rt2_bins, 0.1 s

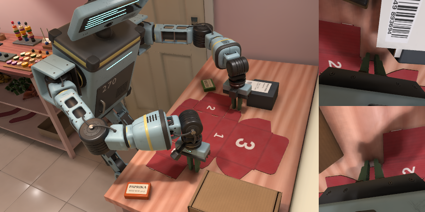R 619 -194 872, -1 -2 -100, -100 -7 1, 14. L 619 199 872, -1 2 -100, 100 -7 -1, 14. Base. Camera 1003 -760 1672, -53 61 -59, 81 56 -15

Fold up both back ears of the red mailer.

0 128 129 128 128 128 128 223 128 127 128 128 128 128 223 128 128 128
